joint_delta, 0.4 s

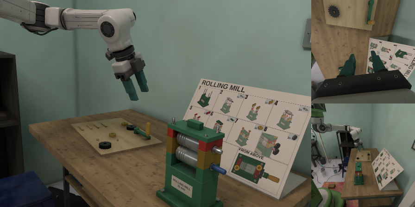R joints 18 85 93 116 -64 -77 12, 442 -459 234, 9 -40 -91, 51 -77 38, 47. Torso joints 501. Base. Camera -355 -210 393, 91 -35 -23, -35 -93 4

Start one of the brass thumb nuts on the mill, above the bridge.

R436451488444464486357500 T499 B500500500
